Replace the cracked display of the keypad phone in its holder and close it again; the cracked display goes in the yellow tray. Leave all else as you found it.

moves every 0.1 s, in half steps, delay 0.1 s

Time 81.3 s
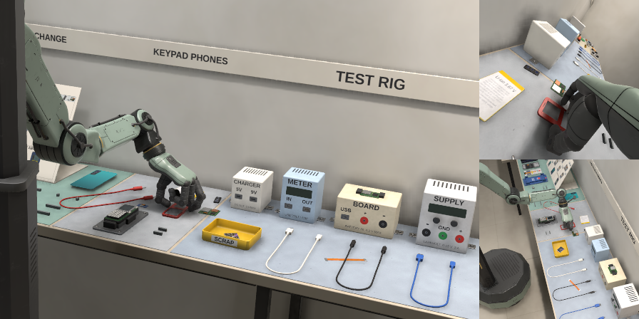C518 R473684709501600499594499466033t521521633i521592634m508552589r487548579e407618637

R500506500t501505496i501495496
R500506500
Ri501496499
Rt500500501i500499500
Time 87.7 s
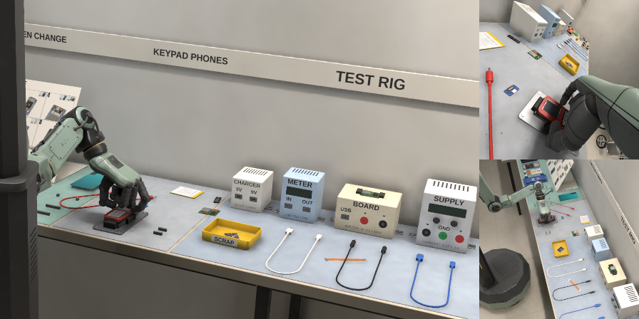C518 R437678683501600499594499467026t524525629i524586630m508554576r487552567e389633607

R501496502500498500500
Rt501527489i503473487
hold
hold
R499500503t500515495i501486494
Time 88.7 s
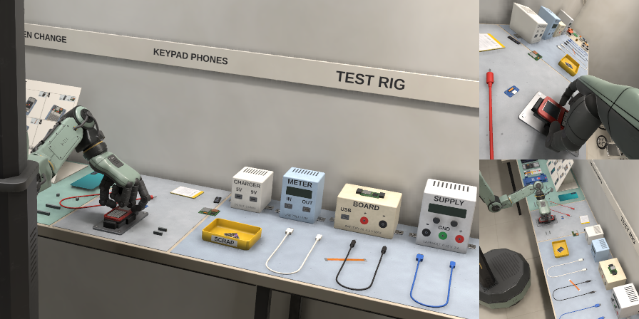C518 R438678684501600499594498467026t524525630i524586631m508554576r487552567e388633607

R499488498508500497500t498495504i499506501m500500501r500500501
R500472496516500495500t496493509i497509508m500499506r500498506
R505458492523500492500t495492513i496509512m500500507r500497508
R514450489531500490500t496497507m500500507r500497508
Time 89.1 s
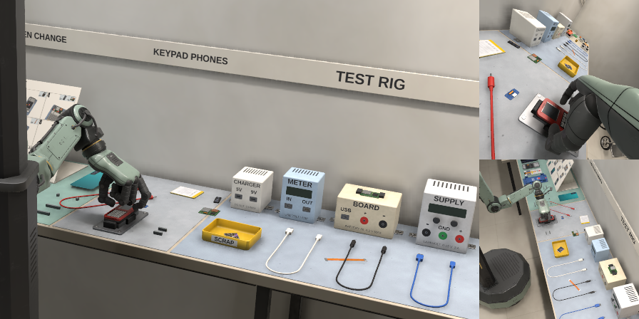C518 R438675684503600505594498467035t522520634i523592634m508554578r487551569e388634604

R529446482535502487500t497499502m500500506r500499506
R543444475535502487500t498500500i499500501m500499506r500500504
R553444471535502487500t501499500r500500503
R553446471535502487500m500499503
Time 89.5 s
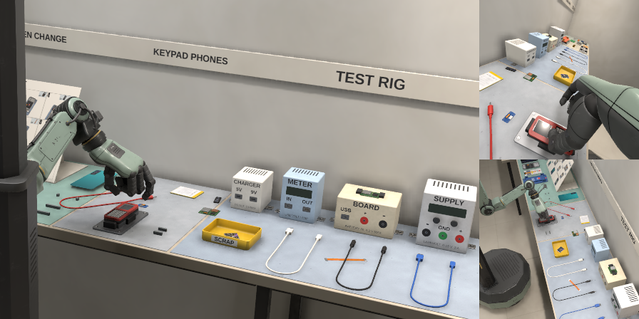C518 R444663681512595529594499466041t518516641i520598643m508553587r487548578e385635591

R549448473534504486500
R543454475530504488500
R533466481522502490500
R523478488515502493500
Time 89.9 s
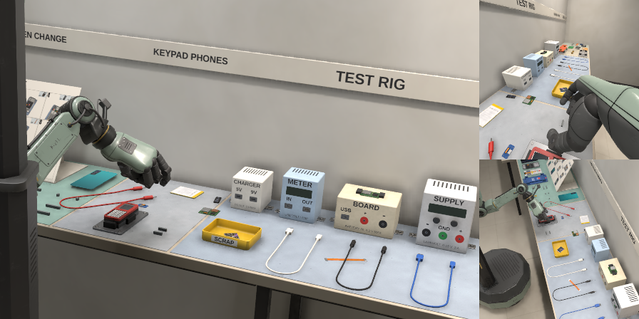C518 R455651676520583551593499464041t519515642i519598644m508552590r487548580e382635580

R511488495508502495500
hold
R500502500500500500500
hold
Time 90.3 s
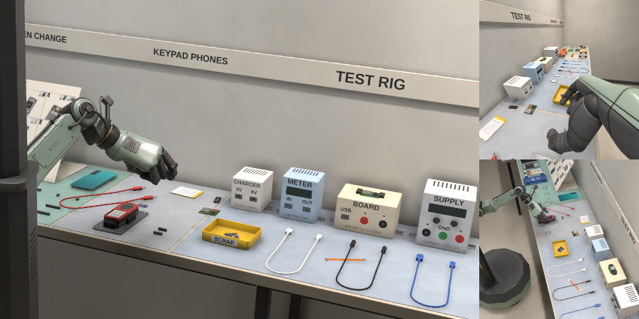C518 R458647675524579557593499464041t519515642i519598644m508552590r487548580e380635577

hold
R493510504494500502500t500502497i500498497
R485520507486500504500t501505492i501495492
R477528512479500508500t501504492i501495492
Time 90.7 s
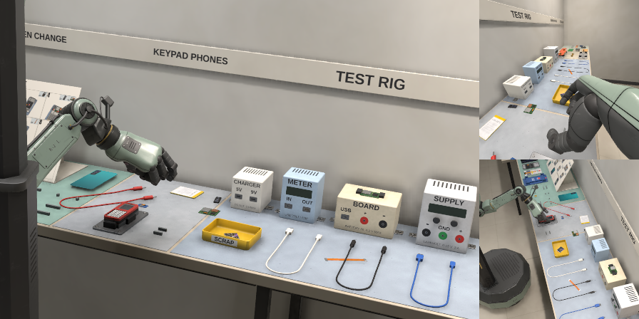C518 R458649675523580556593499464040t519516641i519597643m508552590r487548580e380635578

R473534517476500511500t500503500i500497500m500500499
R470542519471500511500t501511498i501489498m500500497r500501497
R467544519467500512500t501500498i501500498m499500500r500501500
R465544520468500513500m500500501r500500501
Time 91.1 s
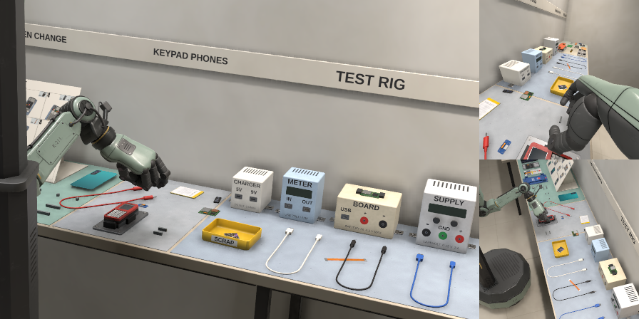C518 R452657678517590540593498464030t520522636i521590638m508552588r487548579e384635585

R465544520470500512500i499506499
R465544520470500512500
R467544519468500513500
R471542518473498513500
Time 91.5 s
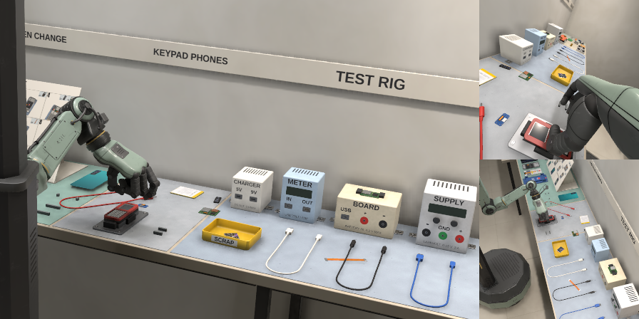C518 R444667681509598518593498464033t521520633i521592635m508552589r487548580e387634597

R475540516476498511500
R482536509484500508500
R492528505
R498516501498500501500
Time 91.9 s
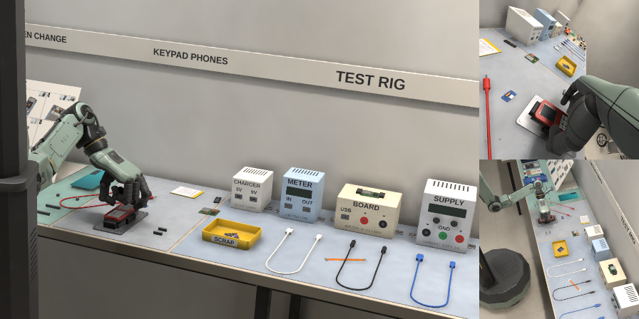C518 R438676683502600500593498464033t521520633i521592635m508552589r487548580e389633607

hold
R500500500
hold
Rt501502496i501499497
Rt501506496i501495496
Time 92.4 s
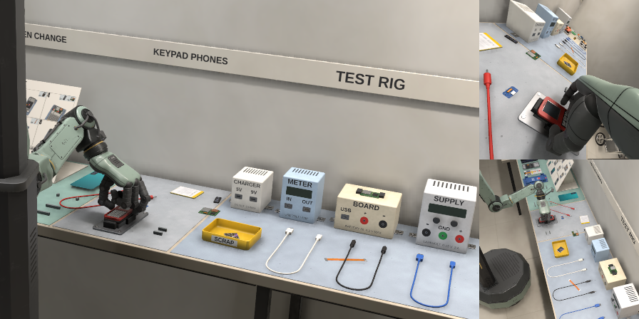C518 R438678683501600499593498464033t521520632i521592634m508552589r487548580e389633607

R500502500
Ri501496498
Rt499498501i500496499
Rt499497502i500499500
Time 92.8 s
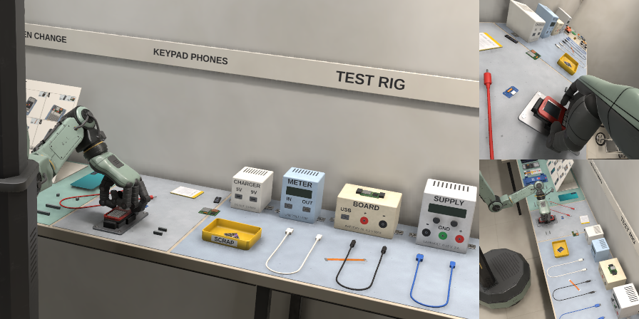C518 R438678683501600499593498464026t522525629i522587630m508552589r487548580e389633607

Rt500501501i501497499m500500499r500500499
R500498500t501504499m500500498r500500498
R500494500t500503498i500497499m500500497r500500497
R499492498500496500500t500504498i500495500
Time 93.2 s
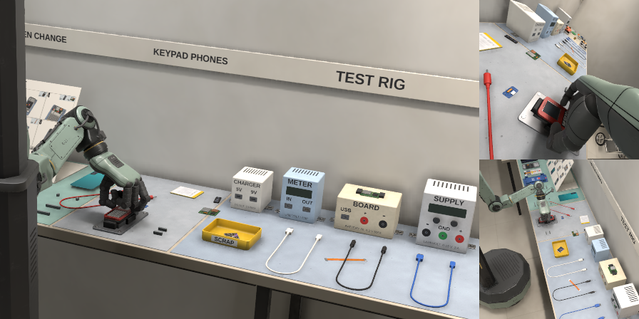C518 R438678683501600499593499464025t522524630i523585630m508552588r487548579e389633607

R499492498500494500500i500495499m500500498r500500498
Rt500504498i501494498
R499498498t499505499i501493498m500500498r500501498
Rt499505498i501492497
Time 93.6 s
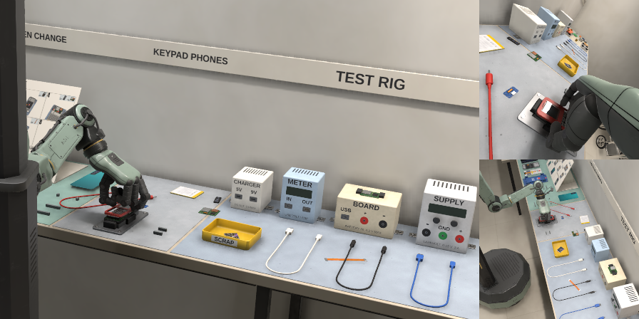C518 R438677683501600499594499467025t523525629i522586631m508552586r487549576e388633607

hold
Rt499507498i501491497m500500499r500500499
R500500500500502500500
R498502501t499508497i502490496m500500499r500500499
R498506501500502500500
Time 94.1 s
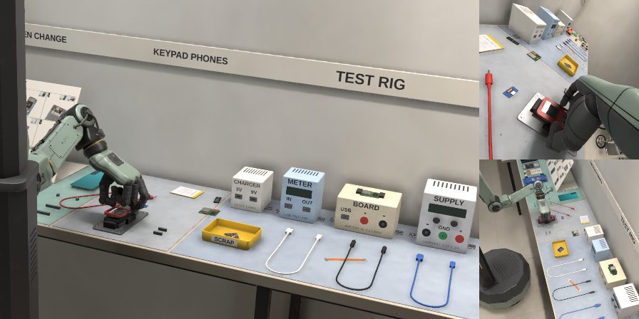C518 R437677683501600499594498466025t523525630i522586631m508553584r487549574e389633607

R500508500t500509497i502489496m500500499r500500499
R500506500
R500506500t500510497i502487496m500500498r500500499
hold
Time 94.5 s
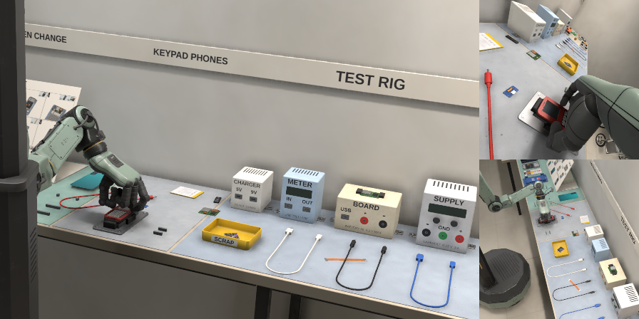C518 R437678683501600499594498465025t522525629i523586631m508553583r487549573e389633607

Rt500512496i502486495r500501499
hold
hold
R500500500498502501500t500513496i502484494m500500499r500500499
R501496502497502502500
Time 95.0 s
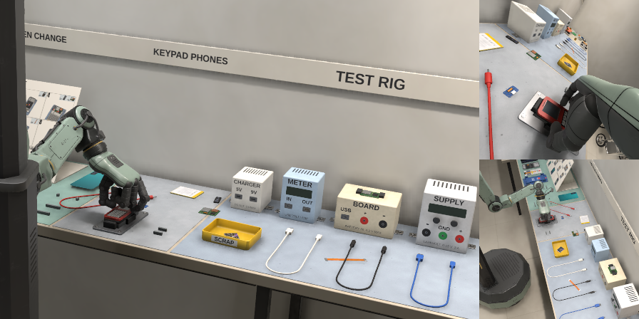C518 R437678683501600499594498465025t522525629i523586631m508553581r487550572e389633607

R501494502497502502500t500515495i503483493m500501498r500500499
hold
R500500500
R500504500t501517494i503482492r500500499
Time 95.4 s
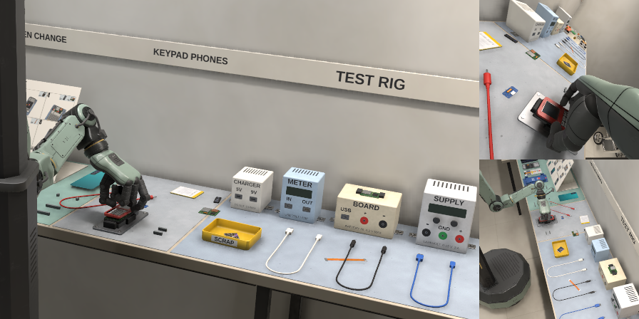C518 R437677683500600497593499464025t522525630i523585631m508553579r487550571e389632609

R500504500
R500506500t501518494i503481492m500500499r500501498
hold
Rt501519493i503480491m500500499
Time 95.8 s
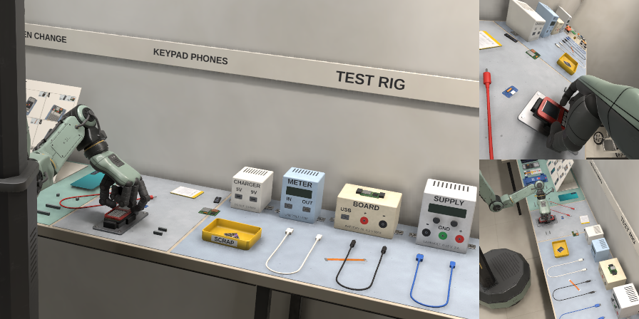C518 R437678683500600498593499464025t522525630i523586631m508554579r487550570e389632609

hold
Rt501520493i503479490m500500499
R500502500
R500498500496502500500t501521493i503478490m500500499r499500499
R501496502494504502500
R501496502497504502500t501522492i503477489m500500499
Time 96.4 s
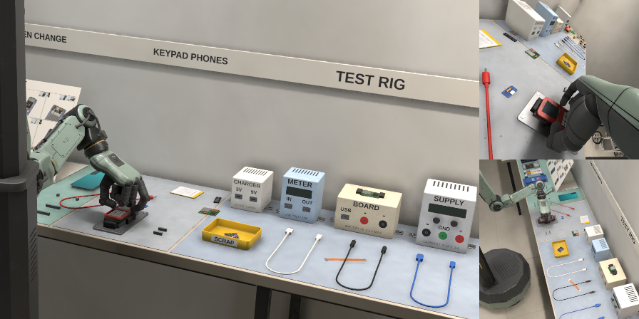C518 R437677683500600496593498463025t522525630i523585631m508554577r486551569e389632609

hold
hold
R500502500
R500506500
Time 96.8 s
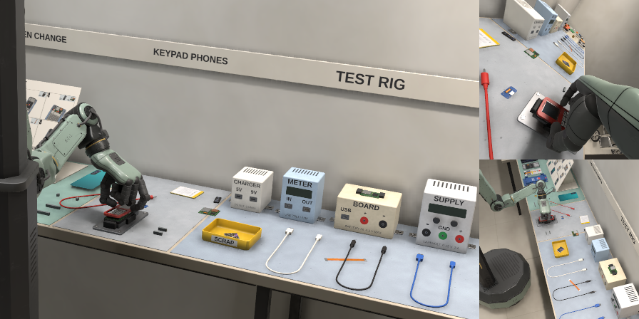C518 R438677683499600495592499462025t522525630i522585630m508553576r486551568e390632611

R500506500
hold
hold
hold
R498502501500502500500
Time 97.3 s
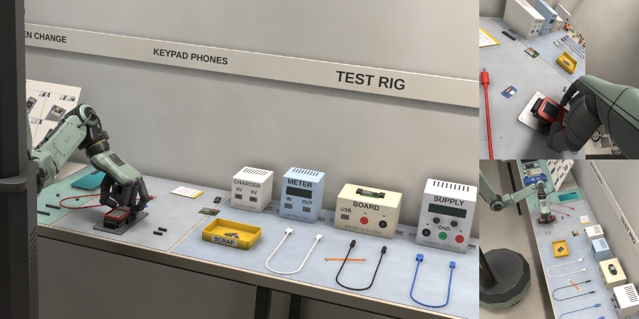C518 R438678683499600495592499462025t522525630i522585630m508553576r486551568e389632611

R497504499
R497510499
R496514498498500501500
R498520497
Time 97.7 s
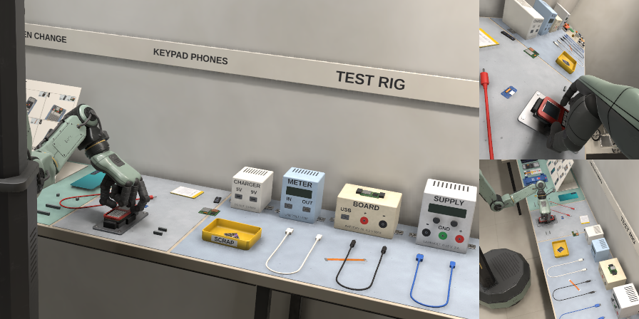C518 R437678683500600496592499461025t522525630i522586630m508553576r486551568e389632611

R498524497497500502500
R497526495
R497528495t503522492i504477491m500501499r500501499
R497530495496500500500
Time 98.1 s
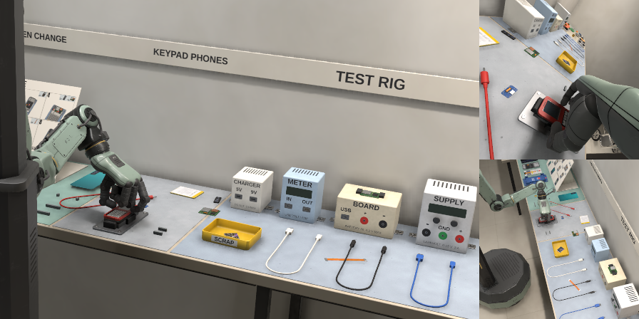C518 R437678683499600496592499461026t521525629i522586630m508554576r486551568e390632611

hold
R497528495497500502500
hold
hold
R498516497498500501500
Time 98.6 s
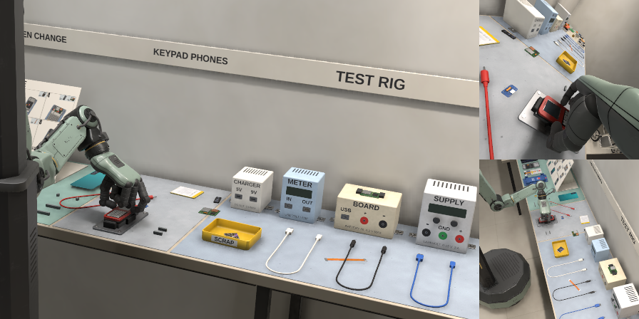C518 R437679683499600495592499462026t522525628i523587630m508554576r486552567e390632611

R499506498500500500500
R500500500
R500496500
R500496500500502500500
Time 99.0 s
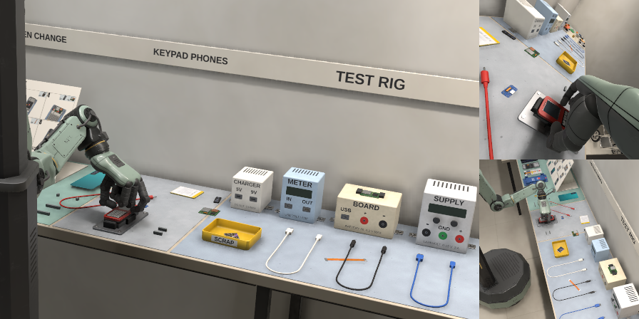C518 R437678683499600495592499462026t522525629i523586631m508554576r486552567e389632610

hold
R498500501
R498502501
hold
hold
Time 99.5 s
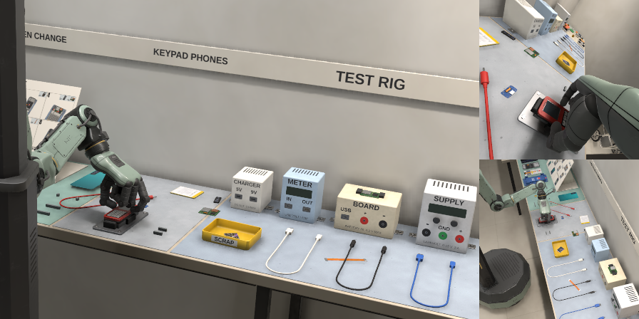C518 R437678683500600495592499461026t522525630i523586631m508554576r486552567e389632611

Rt501512497i502488496
Rt501500500i500499500
Rt500499500i500501500
hold
R500504500t500498500i500501500
Rt500498500i500502500
Rt498495505i499506502m500500501r500500501
Rt497496504i498508505m500499506r500498505
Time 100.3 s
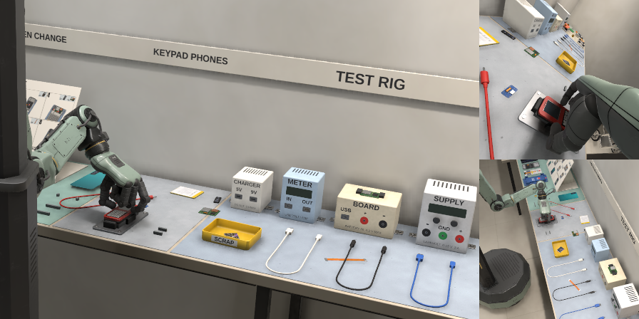C518 R437679683500600495592499461029t522523630i522588631m508554576r486552567e389632611

Rt498497503i498505504m500499507r500499506
Rt499500501i499501502m500500507r500499506
Rm500500507r501499506
Rt501500500i500499500m500499506r501498505
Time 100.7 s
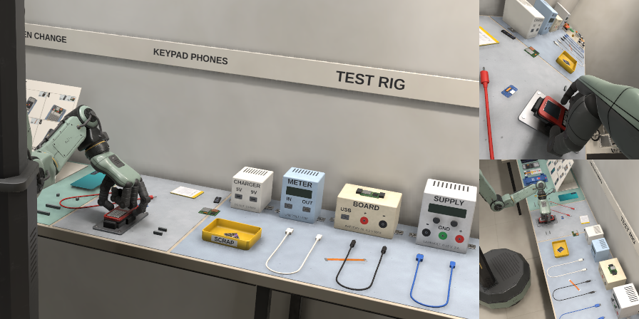C518 R437679683499600495592499461035t519519634i521594635m508554583r486551574e389632611

Rm500499505r501498504
Rt501500500r500499503
hold
R500494500503500498500t499497506i499503506
R499486498510500496500t499495508i499504508
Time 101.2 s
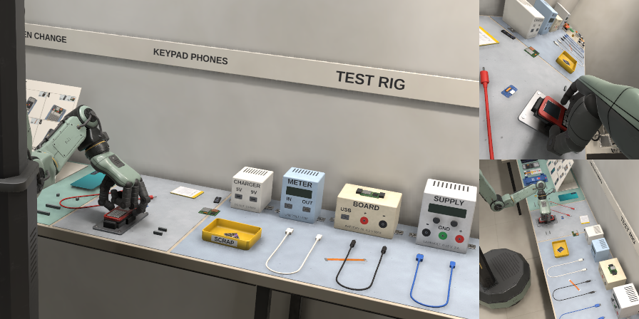C518 R437679683500600495592499461034t520520634i521593635m508553589r487548580e389632611

R498476497517500494500
R500466496522500490500
R507458493527500487500
R520454487530498488500
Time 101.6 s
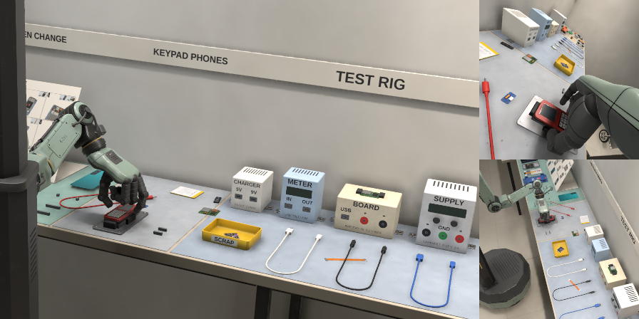C518 R438674683504600507592499461041t519515642i520597643m508553589r487548580e388633605

R532450480532498487500
R542448476532498487500
R548450474532498487500
R548450474532498487500
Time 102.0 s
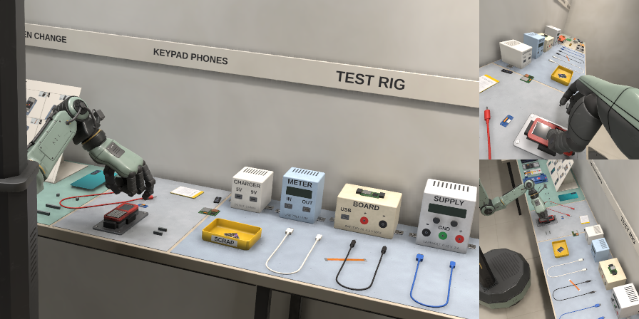C518 R444662681513594530593499462041t519515642i520597643m508553589r487548580e386635592

R544452476530498488500
R543458478527500487500
R534466483522500490500
R523476488515500493500
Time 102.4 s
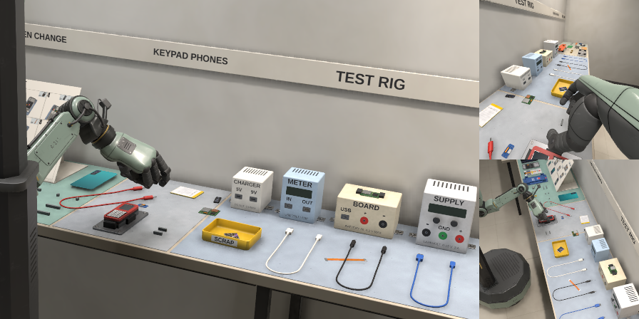C518 R455652676520584550593499463041t519515642i520597643m508553589r487548580e382635580

R513486494508500495500
R506494498
R502500499
hold
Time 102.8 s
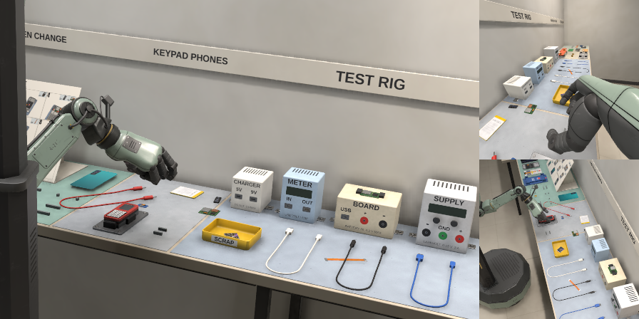C518 R458647675523579557593499464041t519515642i520597643m508553589r487548580e380635577

hold
hold
hold
hold
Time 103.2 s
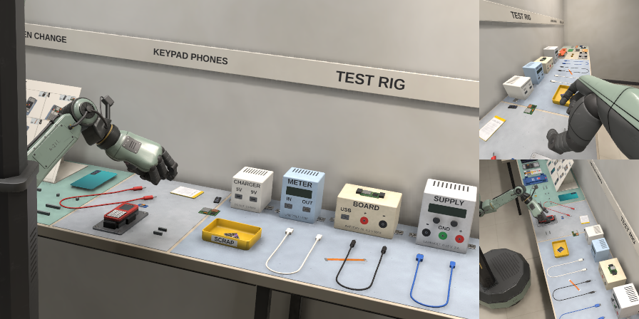C518 R458648675523579557593499464041t519515642i520597643m508553589r487548580e380635577

hold
hold
hold
hold
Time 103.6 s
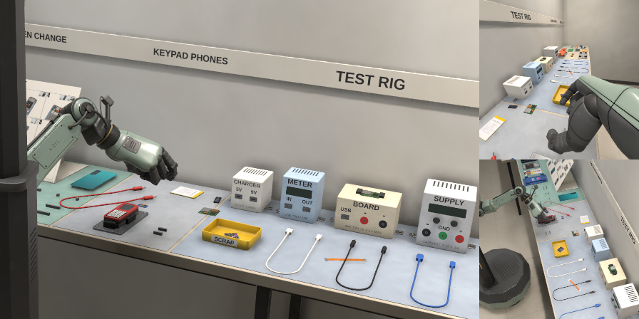C518 R458648675523579557593499464041t519515642i520597643m508553589r487548580e380635577

done
